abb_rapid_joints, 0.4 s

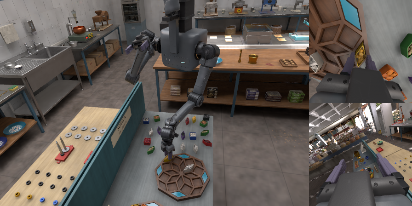R joints 55 1 -34 130 -2 -95 45, 502 -1 776, 95 30 -8, 27 -93 -26, 94. L joints 18 -4 -6 66 23 -84 -36, 525 205 58, 0 0 -100, -35 -94 0, 35. Torso joints 603. Base. Camera 1296 796 1143, -63 -55 -55, -61 79 -8
T_ROB_R: MoveAbsJ [55.5,1.1,-34.0,130.0,-1.5,-95.2,45.0], vmax, fine, tool0;
T_ROB_R: g_MoveTo 94.0;
T_ROB_L: MoveAbsJ [18.0,-4.3,-5.5,66.0,22.6,-83.9,-36.2], vmax, fine, tool0;
T_ROB_L: g_MoveTo 35.4;
Set_torso [602.7];
Set_base [0.0,0.0,0.0];

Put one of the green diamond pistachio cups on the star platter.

T_ROB_R: MoveAbsJ [55.5,1.1,-34.0,130.0,-1.5,-95.2,44.9], vmax, fine, tool0;
T_ROB_L: MoveAbsJ [17.1,-2.7,-5.8,69.1,14.0,-86.4,-28.0], vmax, fine, tool0;
Set_base [0.1,-0.1,0.0];
